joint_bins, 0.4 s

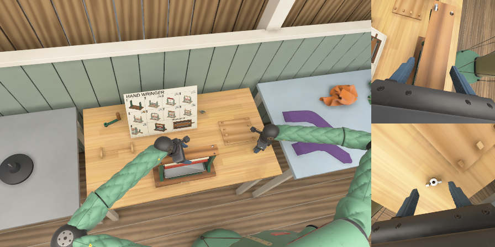R joints 85 59 -107 120 -104 72 12, 627 -283 59, 0 0 -100, 78 -63 0, 66. L joints 90 65 -97 124 -70 55 -44, 623 190 239, -4 -60 -80, -100 6 0, 78. Torso joints 683. Base. Camera 222 437 1462, 42 -21 -89, -27 -96 10

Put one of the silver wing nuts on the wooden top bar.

128 128 128 128 128 128 128 152 140 141 136 134 130 140 149 181 129 128 128 128
